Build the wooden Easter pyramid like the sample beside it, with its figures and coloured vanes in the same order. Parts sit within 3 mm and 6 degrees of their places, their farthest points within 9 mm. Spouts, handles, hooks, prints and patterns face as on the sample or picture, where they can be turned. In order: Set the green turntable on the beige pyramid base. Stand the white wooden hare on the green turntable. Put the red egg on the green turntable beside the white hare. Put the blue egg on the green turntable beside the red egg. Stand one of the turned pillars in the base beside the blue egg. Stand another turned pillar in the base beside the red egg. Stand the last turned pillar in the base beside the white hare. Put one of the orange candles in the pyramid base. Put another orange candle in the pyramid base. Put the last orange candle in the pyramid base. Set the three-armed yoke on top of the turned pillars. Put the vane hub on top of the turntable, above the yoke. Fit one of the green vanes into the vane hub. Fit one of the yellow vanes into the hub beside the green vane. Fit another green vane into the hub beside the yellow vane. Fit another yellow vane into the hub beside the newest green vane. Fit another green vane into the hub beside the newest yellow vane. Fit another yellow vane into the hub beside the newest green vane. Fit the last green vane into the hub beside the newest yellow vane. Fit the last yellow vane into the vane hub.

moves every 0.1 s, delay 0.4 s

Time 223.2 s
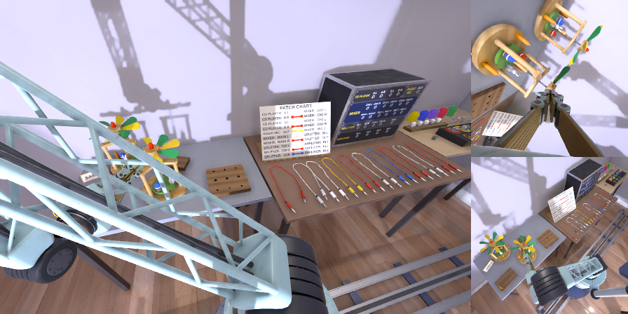C539 R403620375514512598452414517001e403493291

R498498500497500501510
R499498500498500501504
hold
hold
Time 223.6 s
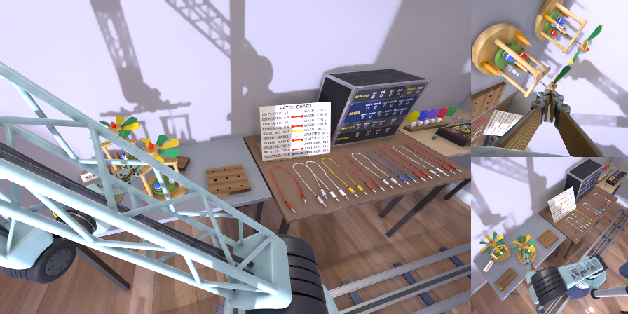C539 R403620375515512598452414518001e404492291

hold
hold
hold
hold
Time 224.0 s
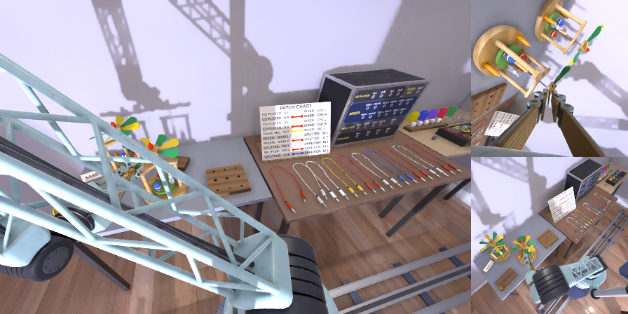C539 R403619376515514598453414519010e405491291

R499500498500500500520
R499499493
R497497482
R495497471499500500500
R489502460497503503500
R482508455495508508500
R470515460489515516500
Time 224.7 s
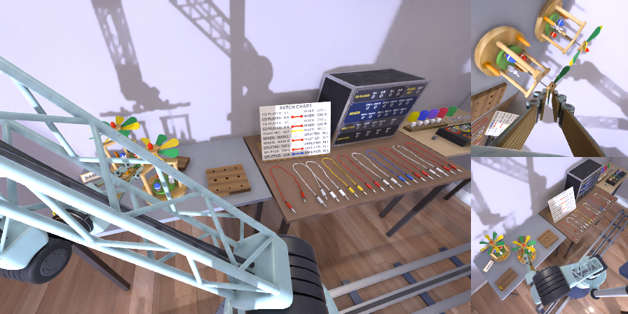C539 R402619372514514598453414519029e405490288

R462519470484521523500
R455519482480525526500
R451517488478525527500
R449516495478525528500
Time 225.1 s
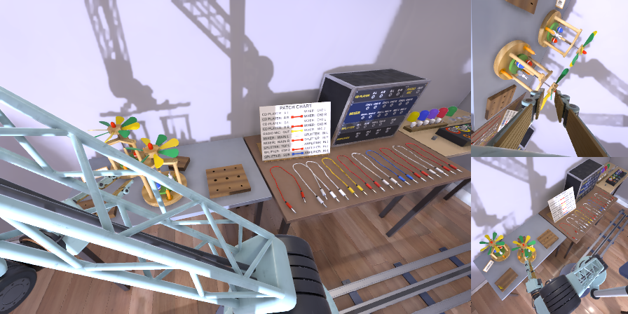C539 R395622355522523595465411529030e407488276

R448515499479525529500
R445515503479525529500
R444513505479526528500
R443514507479526528500
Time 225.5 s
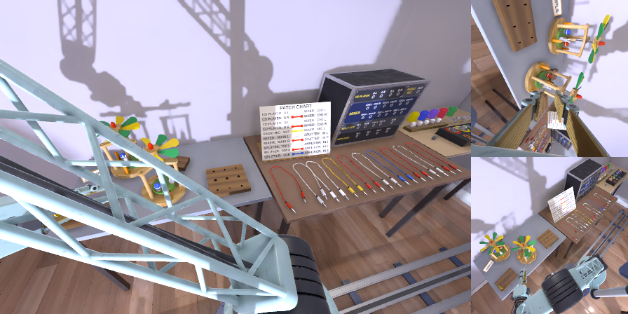C539 R376629349539557572514419557030e411484284

R443515509479526528500
R442515511480527528500
R441516513481527527500
R442518514485522522500
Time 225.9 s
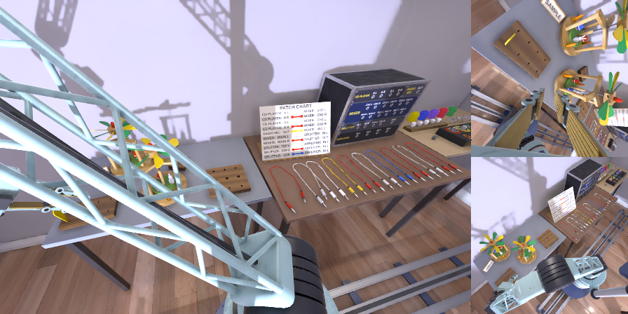C539 R353635349534586537562450560030e413485300

R447518515489516517500
R462515510494508511500
R480509507
R492503502
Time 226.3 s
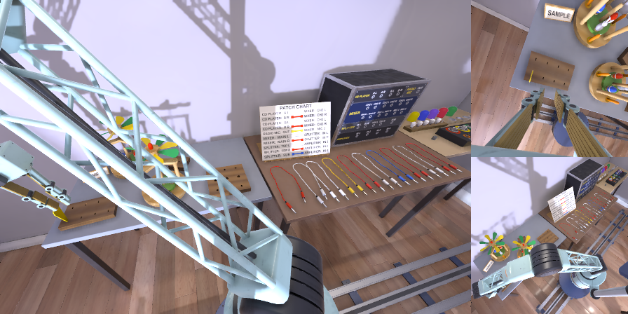C539 R330642353511599506591487539030e411490316

hold
hold
hold
hold
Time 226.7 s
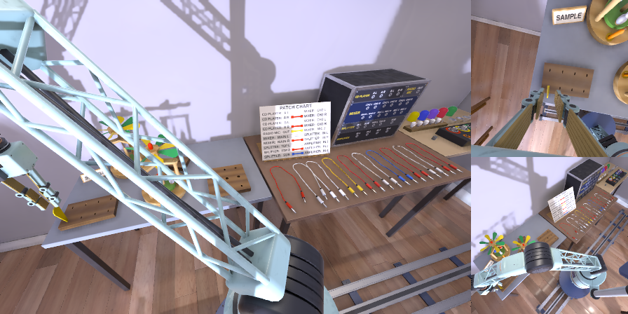C539 R319646356504600500594496533030e408495321

hold
hold
R500504500500500500486
R500510500500501501500
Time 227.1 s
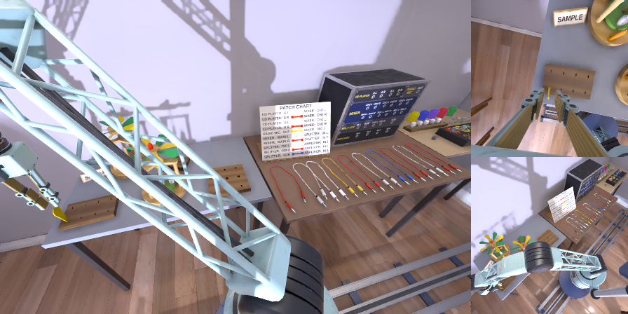C539 R319646356502600500594498533030e408495321

R500519500
R500524500500501502500
R500521500500501502500
R501514500500501502484
R500507500
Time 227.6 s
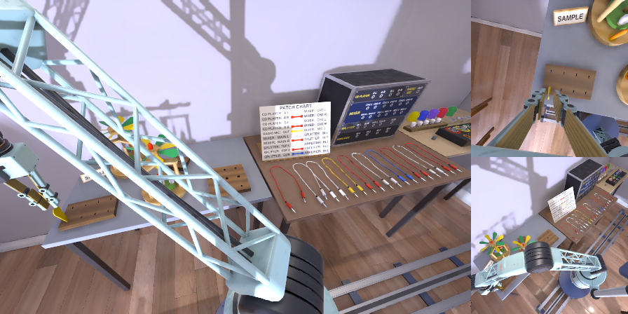C539 R319649356502600500595498532016e407496322

hold
hold
hold
hold
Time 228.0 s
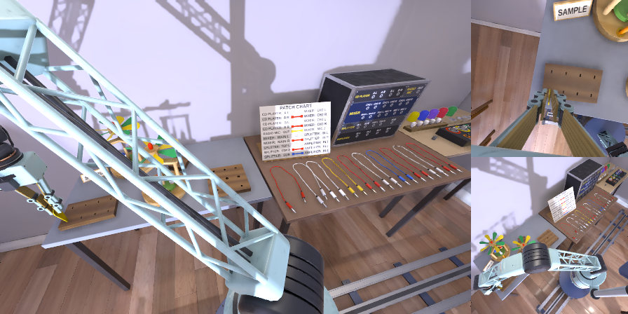C539 R319656356499600500595500531003e406498323

R500500500
R500495500
R500482501500500500500
R502469502500499498500
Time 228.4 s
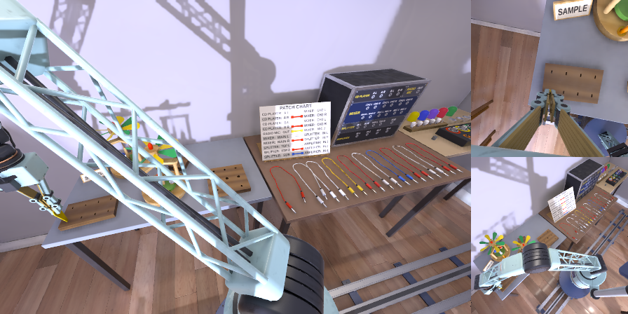C539 R319656356499600500595500531001e406498323

R510459505502495490500
R521455509505491482500
R532459512508488473500
R539467512510485467500
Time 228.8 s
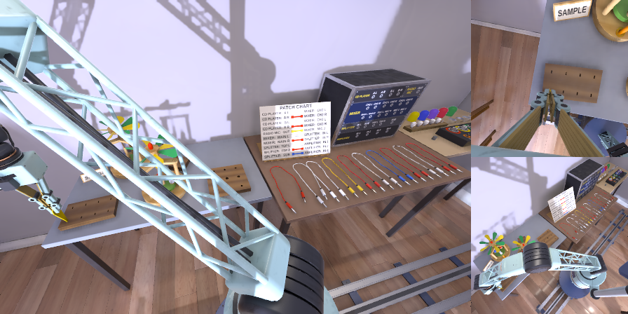C539 R319652356499600500595501531001e408495322

R544475512511484463500
R547477513511484461500
R548481514511484460500
R548484515510484459500
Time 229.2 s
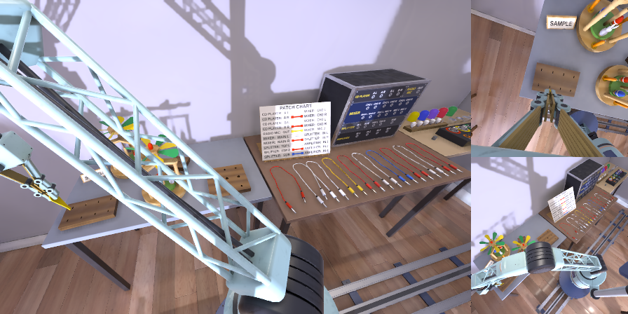C539 R329634360522597509587476543001e406496318

R547485517510484460500
R546487519509484460500
R545489522509485461500
R544491525508485463500
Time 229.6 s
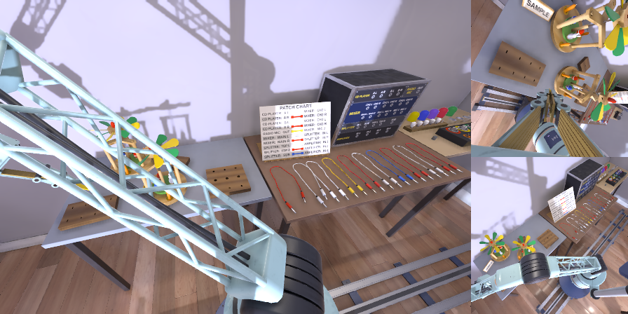C539 R348625366561574530553434554001e395507313

R540494526505489472500
R534498524503493483500
R523500517
R512501509
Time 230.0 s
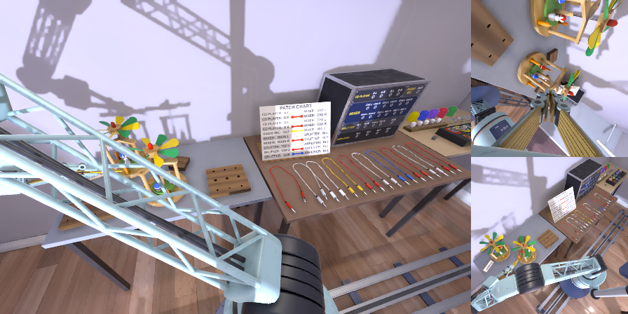C539 R367620375579531552500414551001e387517310

hold
hold
R500500500
hold
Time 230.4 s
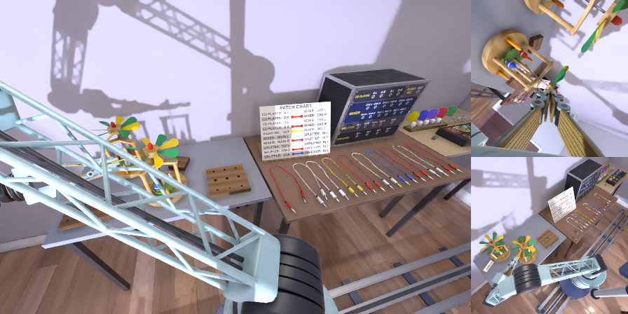C539 R380619383579512560477415547001e387518314

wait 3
R502501501502500499500
R503502502504500499500
R504502503
R505501503
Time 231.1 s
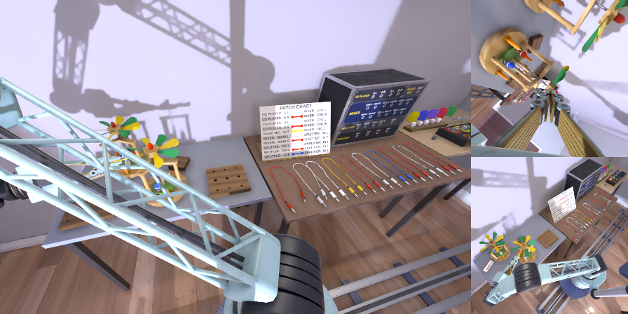C539 R380619384579513560478415547001e387518314

R505501503
R504501503
R503500503499500501500
R504499503
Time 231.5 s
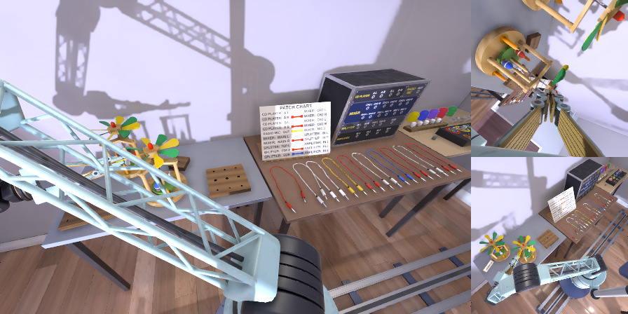C539 R382620385579509560477413544001e386520315

R504499503
R504500503
R504500503
R504500503
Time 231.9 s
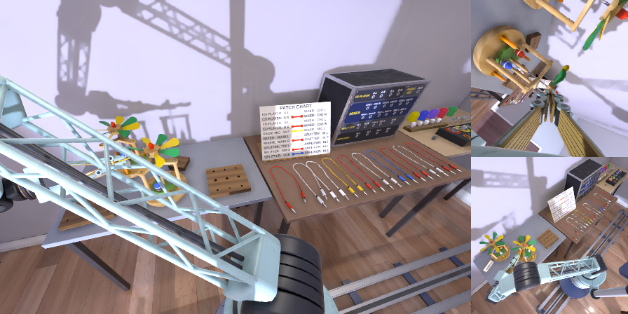C539 R383620386579511560478413545001e387518316

R503500502
R502501502
R501501501500500500500
hold
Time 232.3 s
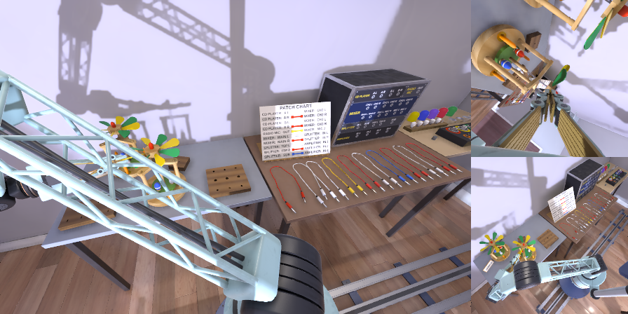C539 R385620387579511560478413545001e388518316

R499500500
R499499499
hold
hold
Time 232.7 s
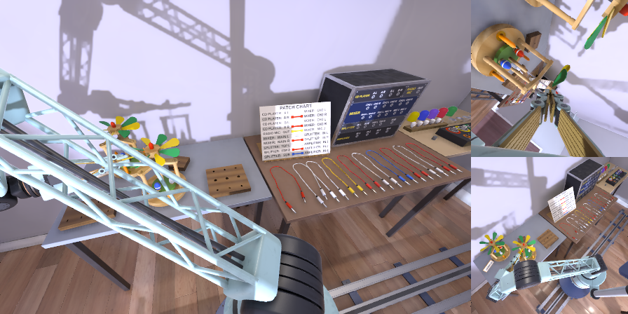C539 R385620387579511560478413545001e388518317

hold
R499499501499500501500
R498498502499500502500
R499498502499500502500
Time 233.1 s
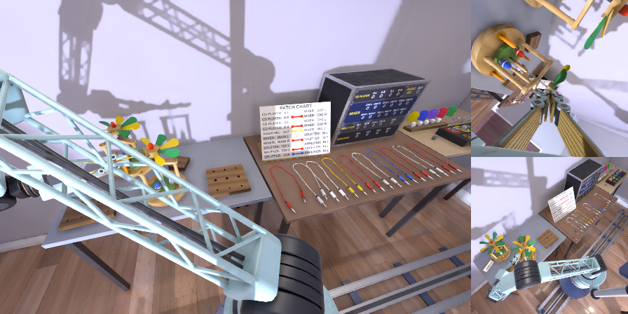C539 R385620387579511560478413545001e388517316

hold
hold
R501500499500499500510
R501500499500500500504
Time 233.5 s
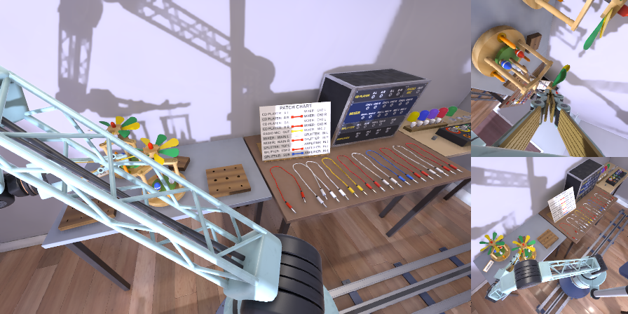C539 R384619388579514560480414546001e389516317

R500500499500500500500
hold
hold
hold
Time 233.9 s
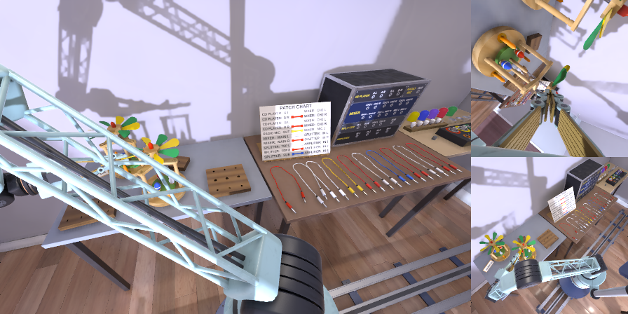C539 R385619387578514560480414546010e389515316

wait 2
R499499499500500500540
R496499497
R488498491
R481496486
R478491481499501502500
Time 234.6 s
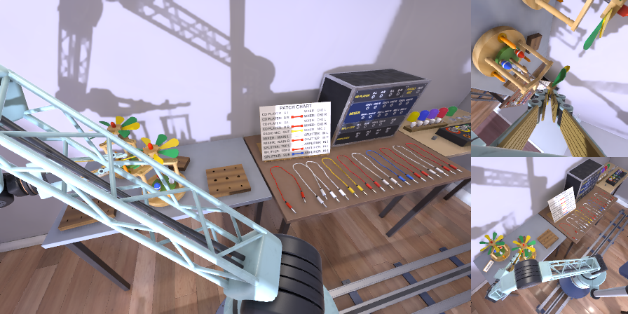C539 R384619387579514560480414546010e389516316

R480485482497504504500
R493475488494510512500
R507470498490516521500
R519469506488518527500
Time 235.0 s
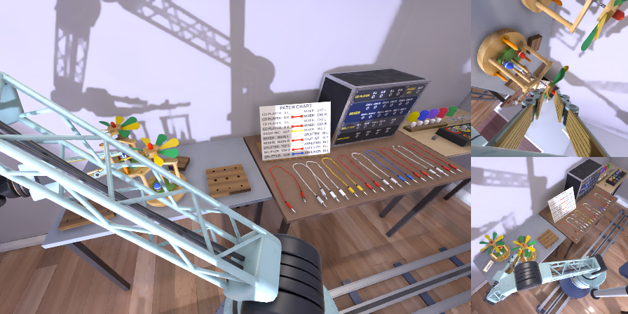C539 R379618383579514560480414546044e388517312

R521475510489518529500
R524481512490517529500
R525485515491516530500
R525489517493516531500
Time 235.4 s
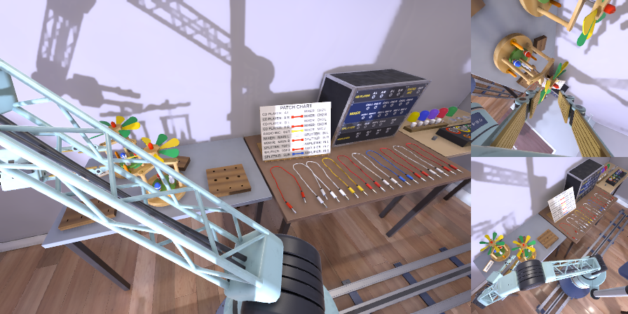C539 R377608379582536545506417556050e401501316

R525492519494516532500
R524496520495516532500
R524499520496516532500
R523500520497515531500
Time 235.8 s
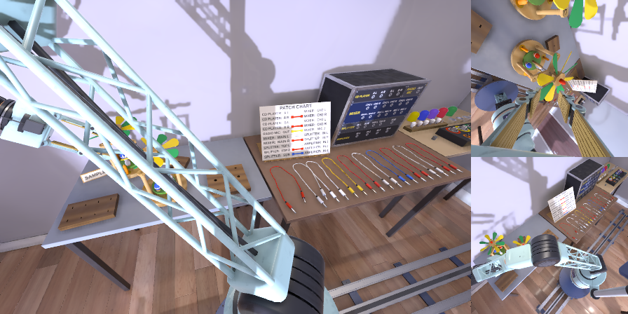C539 R387601384567572520550437560050e428479325

R524501522499515529500
R526503525500514526500
R524504523501511519500
R517503517501506510500
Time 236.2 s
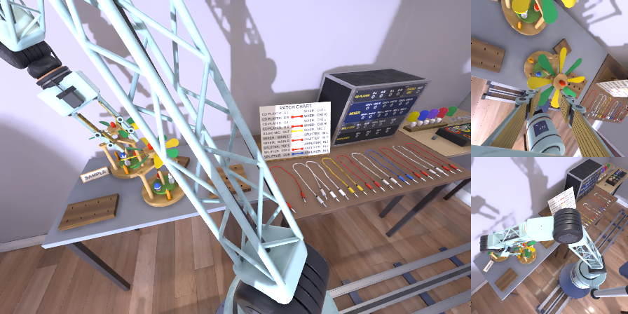C539 R396600391537593505580466549050e451467328

R508502508
R503501503
hold
hold
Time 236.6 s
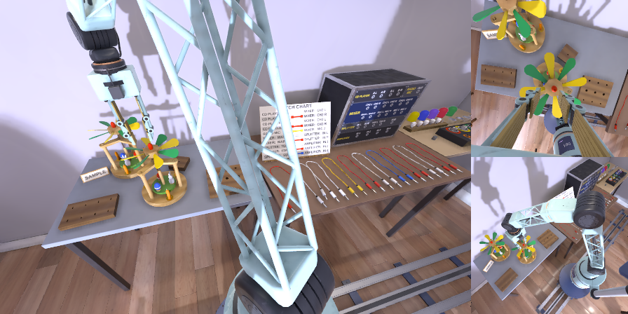C539 R407601402500600499595500530050e476457328

hold
hold
hold
hold
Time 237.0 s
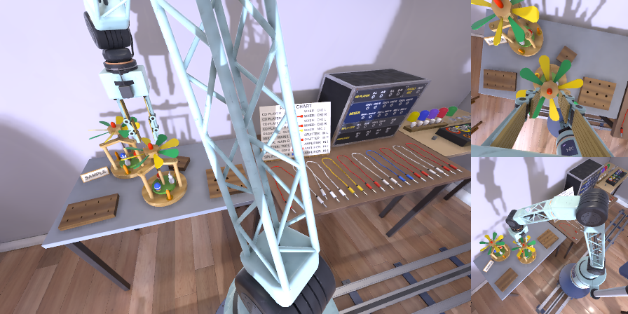C539 R408601403500600500595501530050e476457328

R500504500500500500480
R500509500
R500517500
R500521500
R499519500
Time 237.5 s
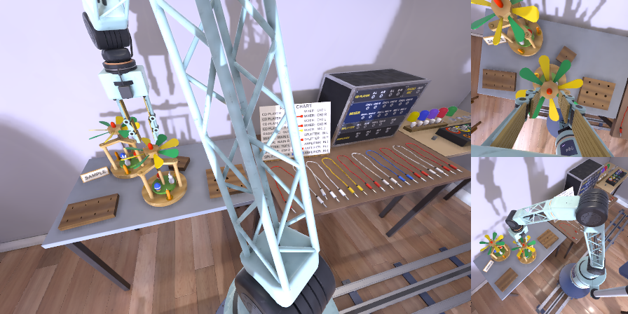C539 R408601403500600500595500530050e476457328

R500513500500500500491
R500507500
R500503500500500500497
hold
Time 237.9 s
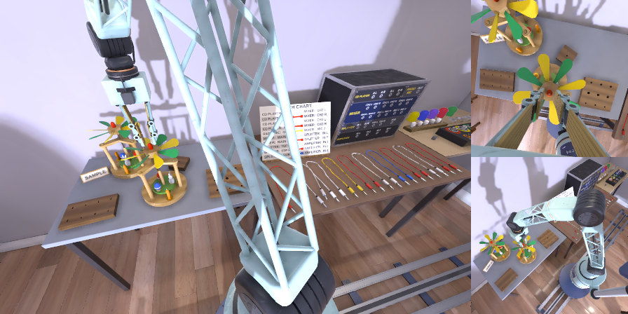C539 R408609403500600500595500530030e473458331

R500499500500500500492
hold
R500500500
R500499500501500500504
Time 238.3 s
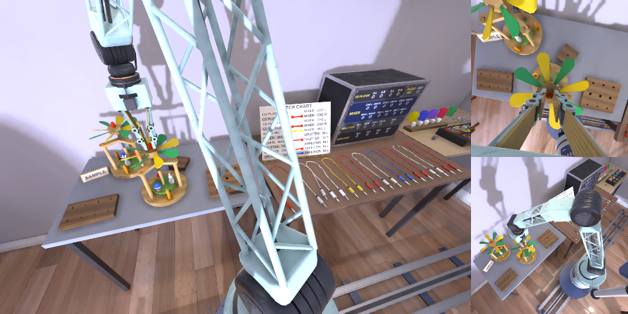C539 R408611403500600500595500530018e473459332

hold
hold
R500499500
hold
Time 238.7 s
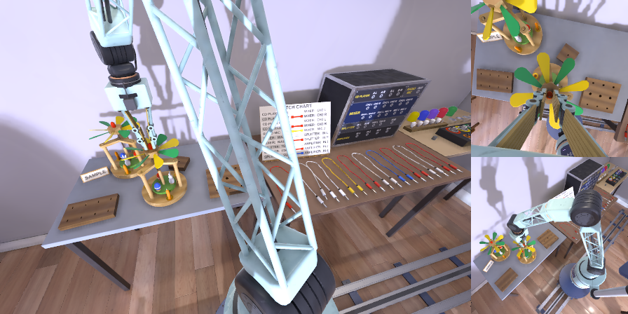C539 R408611403500600500595500530017e473459332

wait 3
R500498500
R500496500
hold
hold
R500500500499499500500
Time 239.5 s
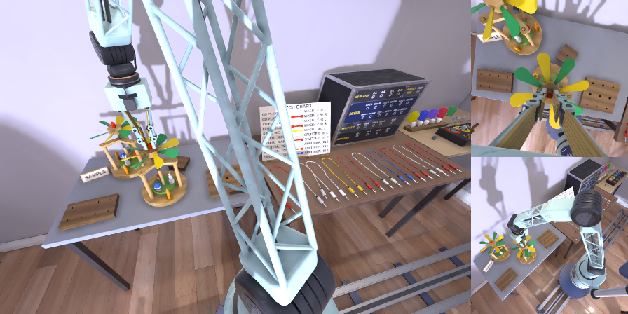C539 R408611403500600500595500530017e473459331

R500500500499496500500
R500500500500490500500
R500500500500484500500
R500500500500479500500
